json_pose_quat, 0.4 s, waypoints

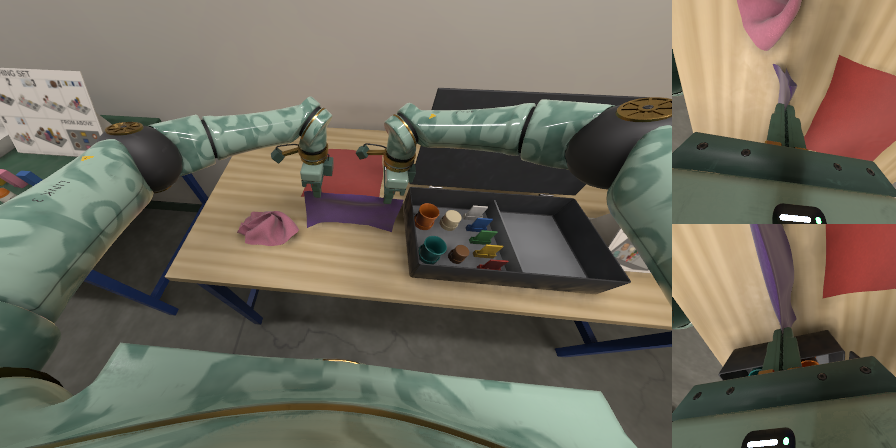R 548 -101 138, 0 -1 -100, 100 -2 0, 2. L 554 96 139, 0 0 -100, 100 -3 0, 2. Base. Head 5 55. Camera 124 6 605, 57 5 -82, 9 -100 0
{"right": {"position": [0.548, -0.101, 0.138], "rotation": [0.004, 0.714, 0.700, -0.002], "gripper": 0.002}, "left": {"position": [0.554, 0.096, 0.139], "rotation": [0.000, -0.718, -0.696, 0.000], "gripper": 0.002}, "base": [0.000, 0.000, 0.000], "head": [0.086, 0.961]}

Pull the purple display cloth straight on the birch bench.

{"right": {"position": [0.550, -0.101, 0.141], "gripper": 0.000}, "left": {"position": [0.556, 0.095, 0.143], "rotation": [0.000, -0.718, -0.696, -0.001], "gripper": 0.000}, "head": [0.085, 0.960]}
